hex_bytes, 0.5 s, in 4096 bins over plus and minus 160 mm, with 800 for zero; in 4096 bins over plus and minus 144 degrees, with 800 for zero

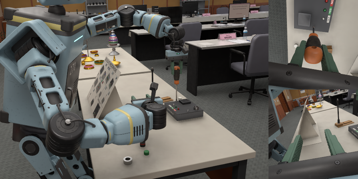R 10 387 1009, -23 5 97, 97 0 23, 50. L 215 391 1396, 1 100 1, -98 1 -18, 32. Base. Camera 608, -1 33 94, 100 4 0

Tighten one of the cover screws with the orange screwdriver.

8008008008008008008AE7F380983F808806AAEFE6800800800
